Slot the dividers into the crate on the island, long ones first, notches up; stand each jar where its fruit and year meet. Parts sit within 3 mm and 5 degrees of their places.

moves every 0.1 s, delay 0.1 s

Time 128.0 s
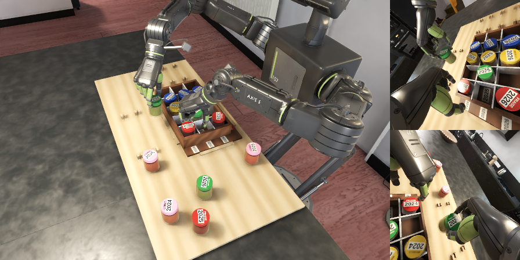C545 R470650439501600501464501407026t515519624i516574625m506544564r490541557l478541552e504599534 L495660417501600501593499464038t515490624i515416625m507456574r491460566l479461559e574610357

R544495501e509487508 L458501466
R536503500r499502499e506491505 L458501468
R525508500e503495502 L461501470
R514509501 L468502474
R506508501 L475501479
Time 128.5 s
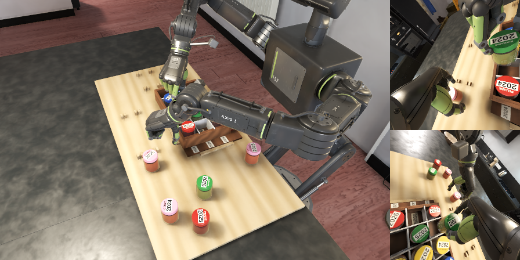C545 R488651439500600501464501407026t515519624i516574625m506545563r490543556l478542550e507594537 L472661400501600501593500464038t515490624i515416625m507456574r491460566l479461560e564617363

L484499487
L491499493
L497499497
hold
hold
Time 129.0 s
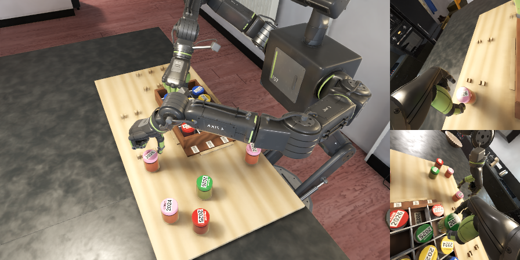C545 R489653440501600501464501407026t515519624i516574625m506545563r489543556l478542550e507595537 L465662395500600501593500464038t515490624i515416625m507456574r491460566l479461560e561619366

R501506500 L501503500
R501513500 L501507500
R501521500 L502511500500499500500
R500525500 L502511500
R501528500e495507495 L502512500
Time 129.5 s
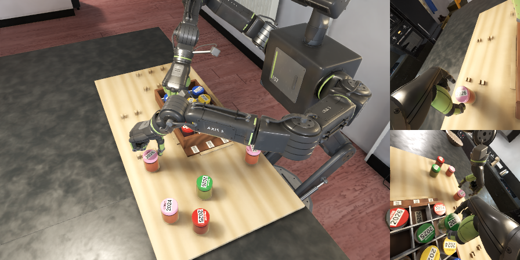C545 R489658440501600501464501407026t515519624i516574625m506545563r489543556l478542550e506597536 L465665395500600501594500465038t515490624i515416625m507456574r491460566l479461560e561620365

R501526500e496505494 L501511500t500495500i501505500
R502519500 L501509501
R502513501t501513498i501487498 L501507501t500495500i500505500
R501506501t500505499i500496499 L502504501t500496500i500505500
Rt500499500i500501500 L502502500t500496500i500505500
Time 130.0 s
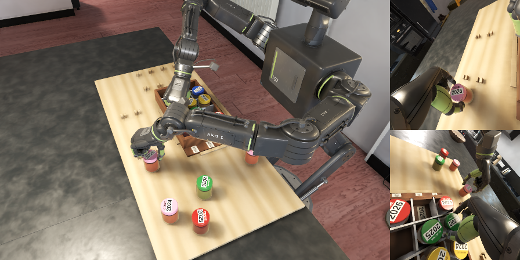C545 R489671440501600501464501407026t515518624i515574625m506545563r489543556l478542550e504600534 L465671395500600501594501465031t515485624i515422625m507456574r491460566l479461560e561623364

R501500500t500497500i500503500 Li500505500
Rt500495500i500505500 Lt500496500i499500500
Rt500494500i500506500m500499505r500498504l500498504 Lt500498500i500503500
Rt500496500i500504500m500499506r500499504l500499503 Lt500492499i501509499m500500498r500499498l500499498
R501498501m500500506r500498507l501498506 L501498501t501486498i502516497m500500497r500500497l501500497
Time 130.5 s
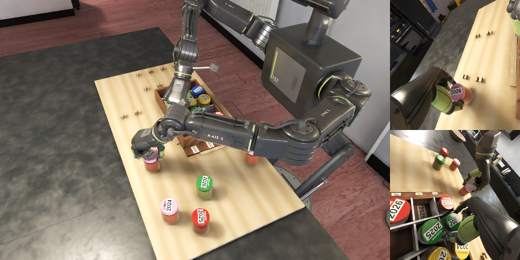C545 R489671439501600501464501407035t515513624i515581625m506544565r490542558l478541552e504600534 L466671395500600501594501465027t515482624i515425626m507456574r491460566l479461560e561624364

R501492501m500500506r500500504l501499503 L501493501t501483497i502518496m500500497l501500497
R501485501m500500506r500500504l501500502 L501484501t501481497i502518496m500500497r500500497l501500497
R500475506t500501500r500500502l500500502 L501470501t501481496i502518496m500500497r499500497e499485505
R498468514500501500500r500500502 L502459501m500500497l500500498e498480507
R494475531500502500500 L503454504m500500497r500500497l500500498e497478509
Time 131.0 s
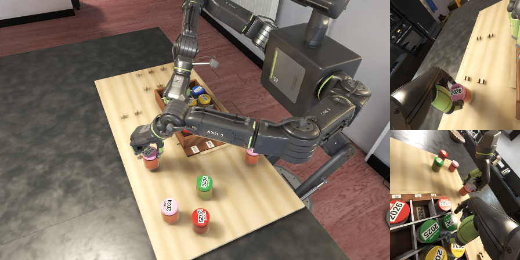C545 R488665440501600501464501407036t515512624i515581625m506544574r490541564l478540557e505599536 L465666395500600501594500465025t515481624i515427625m507456570r490460562l479461556e561621365

R490486546500503500500r500500501l501500502 L504456511
R487494554500503500500r500499501e514513547 L509469527m500500497r500499497l500499498
R487496556500503500500e516516546 L514483543
R487496556500504500500r500499501e519519546 L518493551t501482496m500500497r500499498l500499498
R487496555501504500500 L519496552
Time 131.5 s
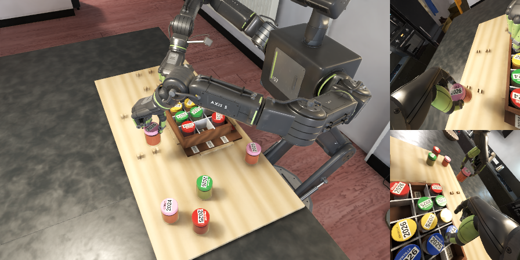C545 R483658463501600500459501409036t515512624i515581625m506544574r490540566l479539559e512603558 L469648405500600501594500465025t515481624i515426625m507456566r490459558l479460553e562610368

R487496554501503500500 L519499552
R487495554501503500500 L518498552m500499498r499499499l500499499
R488496554501504500500 L518499552e493485519
R488496554501504500500 L519498552
R488495552500503500500 L519498552r500498499l500499500
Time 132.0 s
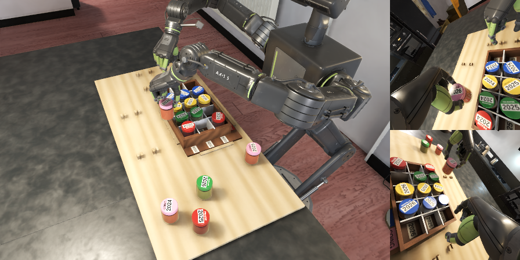C545 R475656496501600500452501412036t515512624i515581625m506544574r490540566l479539560e526620581 L479648436500600500594500465025t515481624i515426625m507455562r490458556l478459551e559601377

R489495547500503500500 L519498552
R491496539 L519498552500501500500e490486531
R493497531501502500500 L519498552
R496497521 L519498552
R498498512501501500500 L519498551e489496535
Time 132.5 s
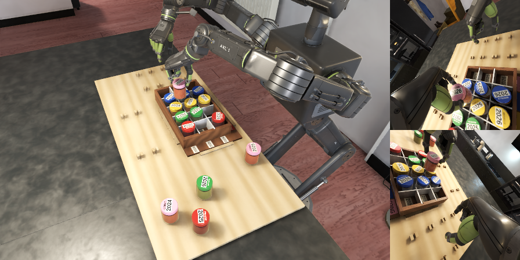C545 R470655516501600499449500414036t515512624i515581625m506544574r490540566l479539560e532627587 L488648462500600500593500464025t515481624i515426625m507455562r490457556l478458551e555595389

R500498505 L518498548e485507532
L516499545e484512531
L514503537e488508528
L511506527
L507508514
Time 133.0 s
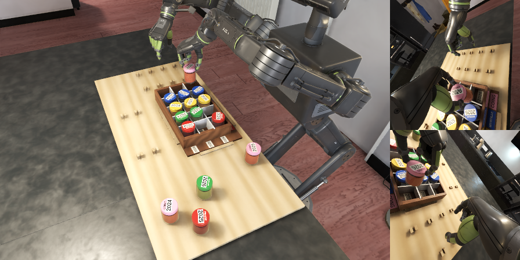C545 R469655520502600500448501414036t515512624i515581625m506544574r490540566l479539560e533628587 L497648487501600500593499464025t515481624i515426625m507455562r490457556l478458551e549597406

L503507505
L501504500
hold
hold
L502498499
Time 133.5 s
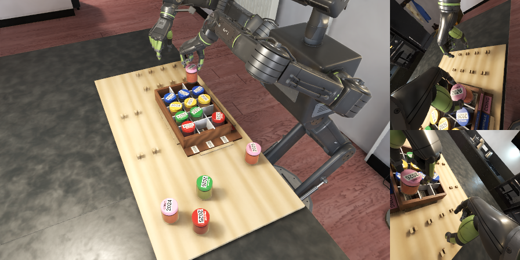C545 R469655520502600500448501414036t515512624i515581625m506544574r490540566l479539560e533627587 L498652491501600500593499464025t515481624i515426625m507455562r490457556l478458551e548598409

L502499499
L502504498
L503510498
L502518498e494513499
L502523499e491521498
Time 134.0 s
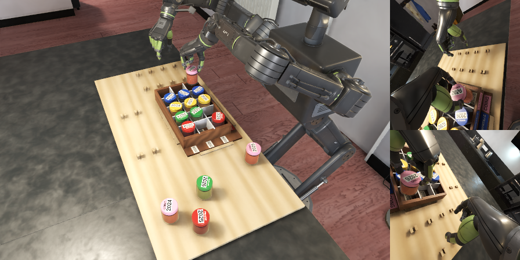C545 R469655520502600500448501414036t515512624i515581625m506544574r490540566l479539560e533628587 L498655491500600500593500464025t515481624i515426625m507455562r490457556l478458551e546601408

L501526499e489527498
L502524500e490527499
L502517500e492523500
L502510499t501486497i502514497e495516500
L501504499t500495499i500505499e497509501
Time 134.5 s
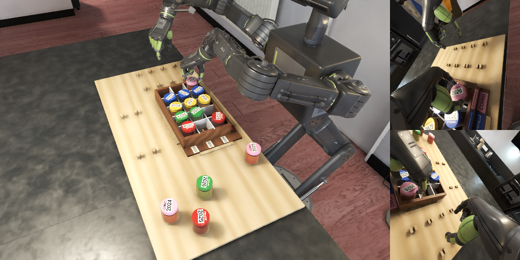C545 R469655520502600500448501414036t515512624i515581625m506544574r490540566l479539560e533628587 L498667491501600500593499464025t515481624i515426625m507455562r490457556l478458551e542612407

L501501499t500501500i500499500e499503502
Lt500503500i500497500
Lt500505500i500495500
Lt500506500i500493500m500501505r500502504l501502503
Li500495500m500501506r500501503l500501503
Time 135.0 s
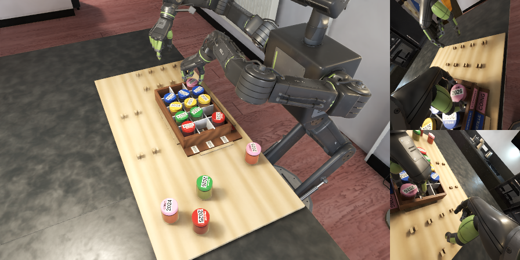C545 R469655520502600500448501414036t515512624i515581625m506544574r490540566l479539560e533628587 L498669491501600500593499464031t515485624i515423625m507455562r490457556l478458551e542613407

Lt500501500m500500506r500502507l500501504
Lm500500506r500501504l500501502
L502493500m500500506r500500504l501502504
L502485498r500500502l501501504
L502477489r500500502
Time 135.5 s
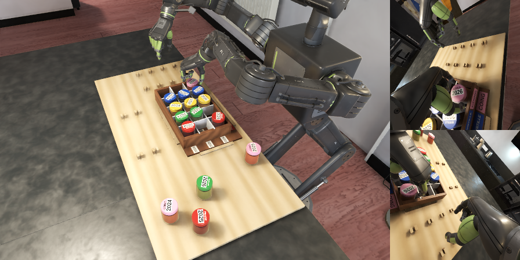C545 R469655520502600500448501414036t515512624i515581625m506544574r490540566l479539560e533628587 L498668491501600500593499464035t515488624i515418625m507456572r490459563l478460556e542613407

L503473478t500502500i500498500r500500502
L505482462r500500502l500500501
L506493449t500502500r500501501
L506500443r500501501e518502452
L506501444e521503454
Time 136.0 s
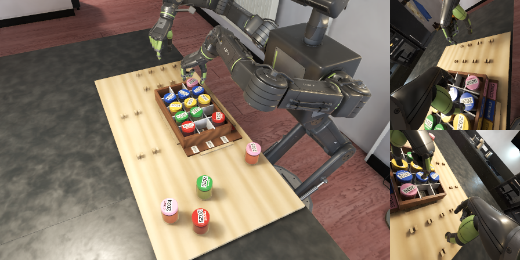C545 R469655520502600500448501414036t515512624i515581625m506544574r490540566l479539560e533628587 L500659476500600500593500464038t515489624i515417625m507456574r490459566l479461559e547610392

L506501444e524506454
L506501444500500500500e527507456
L506501444
L506501443
L506501443
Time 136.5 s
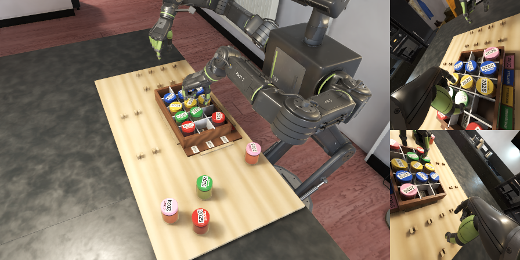C545 R469655520502600500448501414036t515512624i515581625m506544574r490540566l479539560e533628588 L502660446500600501593500464038t515490624i515417625m507456574r490460566l478461559e561613368

L506500444
L506500444
L507501445e536508476
L507501444
L506500443
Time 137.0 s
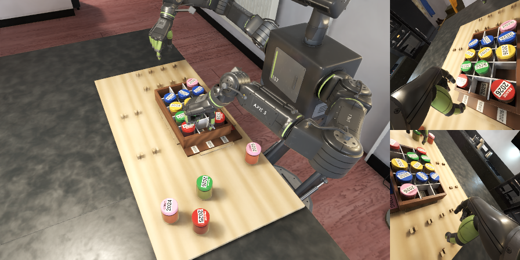C545 R469655520502600500448501414036t515512624i515581625m506544574r490540566l479539560e533628588 L505661413500600501593501464038t515490624i515417625m507456574r490460566l478461559e584621348

L506500443
L506501444
L506501446
L506501450e523505493
L505500458
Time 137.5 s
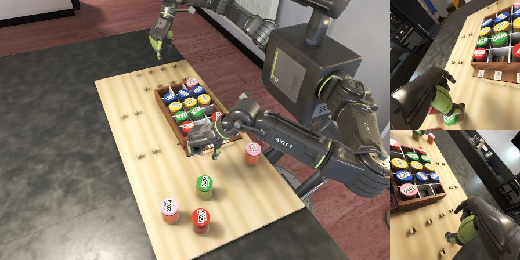C545 R469655520502600500448501414036t515512624i515581625m506544574r490540566l479539560e533628588 L507661383500600501593501464038t515490624i515417625m507456574r490460566l478461559e599626342

L504500467
L503500478
L502500487
L502499494
hold
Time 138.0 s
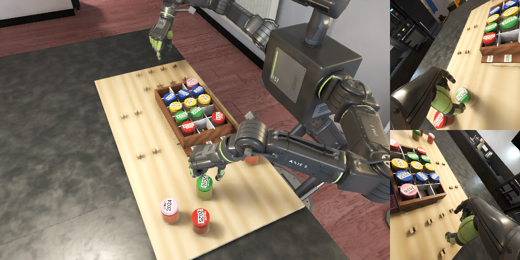C545 R469655520502600500448501414036t515512624i515581625m506544574r490540566l479539560e533628588 L508662370499600501593501464038t515490624i515417625m507456574r490460566l478461559e602627341

hold
hold
L501503501
L501508501500499500500
L501515500
L501520500500500500500t500495500i500505500
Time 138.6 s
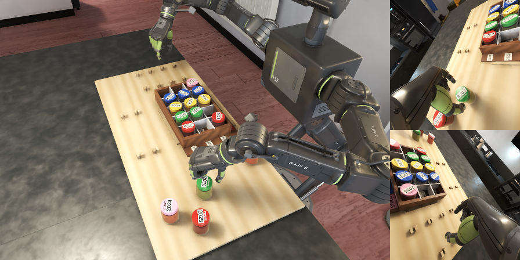C545 R469655520502600500448501414036t515512624i515581625m506544574r490540566l479539560e533628588 L508663370500600501593501464038t515490624i515417625m507456574r490460566l478461559e602628341

L501518500
L501511500t500495500i500505500
L501506500t500496500i500505500
Lt500496500i500505500
Li500502500
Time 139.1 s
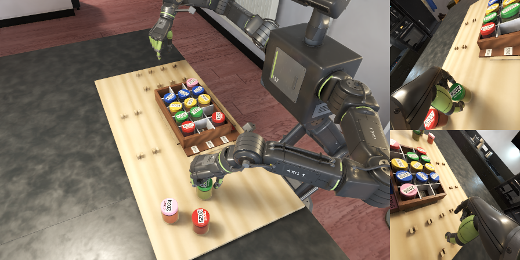C545 R469655520502600500448501414036t515512624i515581625m506544574r490540566l479539560e533628588 L508671370500600501594501465029t515484624i515423626m507456574r490460566l478461559e603631341

Lt500496500i500499500
Lt500497500i500504500
Lt501491499i501511499m500500498r500500498l501500498
L501499500t501485497i501517497m500500497r500500497
Lt501483497i502517496m500500497l501500497
L501497500t501481496i502518496m500500497r500500497
L501492500m500500497r500500497l500500498
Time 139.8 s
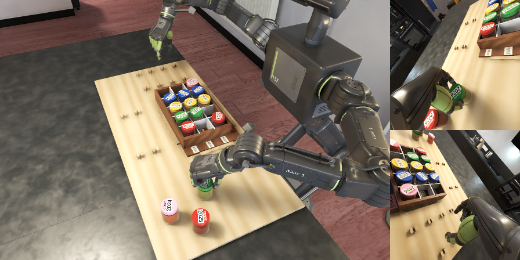C545 R469655520502600500448501414036t515512624i515581625m506544574r490540566l479539560e533628588 L508671370500600501593501465025t515481624i515426625m507456571r490460563l479461557e603631341

L501485500m500500497r500500497l500500498
L501474500i502518496m500500497r500500497l500500498e499489501
L501464501e497484502
L501457502m500500497r500499497l500499498
L502458507
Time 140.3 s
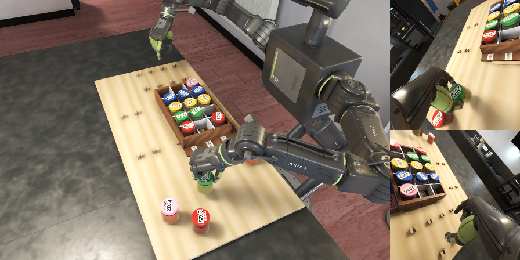C545 R469655520502600500448501414036t515512624i515581625m506544574r490540566l479539560e533628588 L508659370500600501593501464025t515481624i515426625m507456566r490460559l479461554e602625342

L503467521m500500497l500499498
L504479537
L505489547m500499498r499499499l500499499
L506495552e486489506
L506498553e485487507
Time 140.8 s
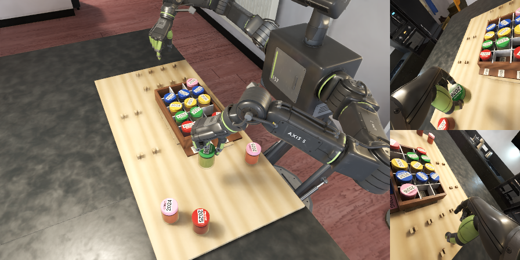C545 R469655520502600500448501414036t515512624i515581625m506544574r490540566l479539560e533628588 L509648384500600501593500464025t515481624i515426625m507456563r490459557l478459552e597621344

L506499552r500499499l500499499
L506499552
L506498552
L506498552
L506498552e472483520
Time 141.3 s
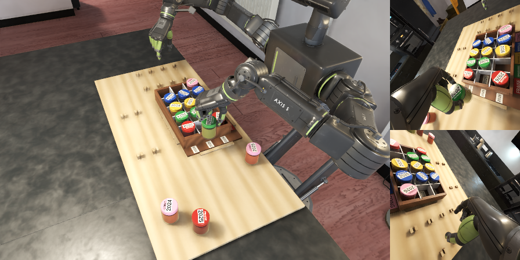C545 R469655520502600500448501414036t515512624i515581625m506544574r490540566l479539560e533628588 L512647415500600500593500464025t515481624i515426625m507455562r490458556l478458551e584613351

L506499552e471482523
L506498551e470483526
L506498548e471484529
L505499543e475486528
L505504535
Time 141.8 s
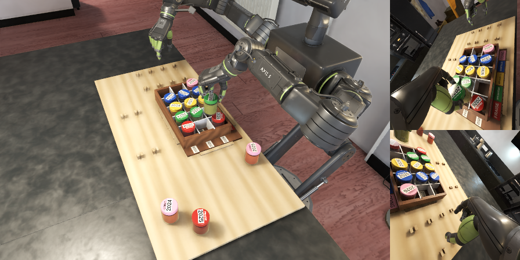C545 R469655520502600500448501414036t515512624i515581625m506544574r490540566l479539560e533628588 L515647440501600500593499464025t515481624i515426625m507455562r490458556l478458551e571605361

L504507524
L503508512
L502507504
L502504500
hold
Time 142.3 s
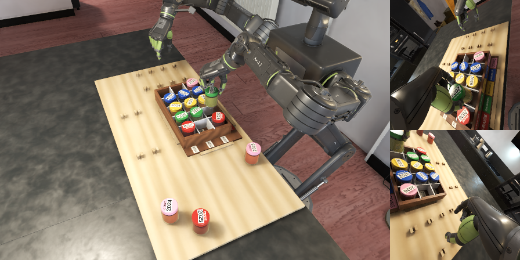C545 R469655520502600500448501414036t515512624i515581625m506544574r490540566l479539560e533628587 L516652451501600500593499465025t515481624i515426625m507455562r490458556l478458551e564604369

hold
L501498500
L501499500
L501505499
L502512498
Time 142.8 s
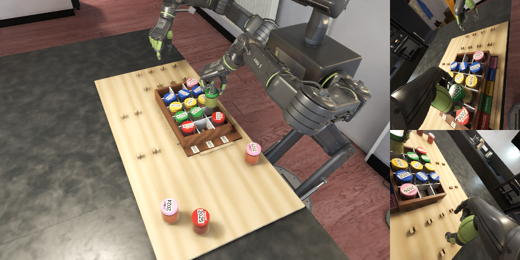C545 R469655520502600500448501414036t515512624i515581625m506544574r490540566l479539560e533628587 L516652451501600500593500464025t515481624i515426625m507455562r490458556l478458551e564604369

L502520498
L502526499
L501528500
L501526500e494511501
L502519499
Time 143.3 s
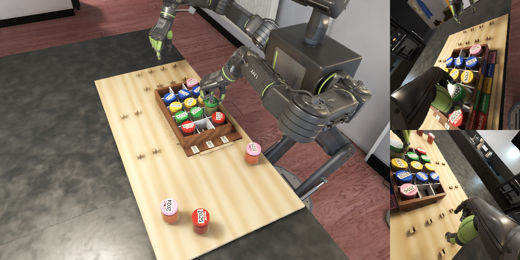C545 R469655520502600500448501414036t515512624i515581625m506544574r490540566l479539560e533628587 L516665451501600500593499464025t515481624i515426625m507455562r490458556l478458551e561611368

L502512499t501486497i502514497r500499500
L502506499t500495499i500505499
Lt500501500i500499500r500501500
Lt500503500i500497500r500501500
Lt500505500i500495500
